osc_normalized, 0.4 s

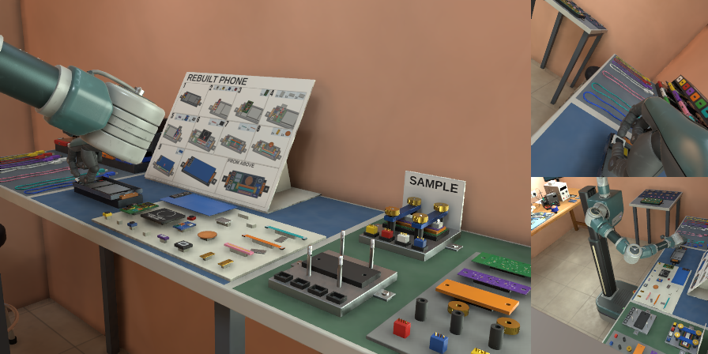R 500 198 30, -6 26 -96, 0 97 26, 2, tips 18 34 107, 19 58 108, 6 44 65, -10 42 57, -21 41 52. Base. Camera -48 -876 332, 72 65 -25, 68 -74 1

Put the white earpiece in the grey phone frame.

[0.002, 0.000, -0.046, 0.000, 0.000, 0.000, 1.00, 0.000, 0.000, 0.000, 0.000, 0.000, 0.000, 0.000, 0.000, 0.000, 0.000, 0.000, 0.000, 0.000, 0.000, 0.000, 0.000, 0.000, 0.000]
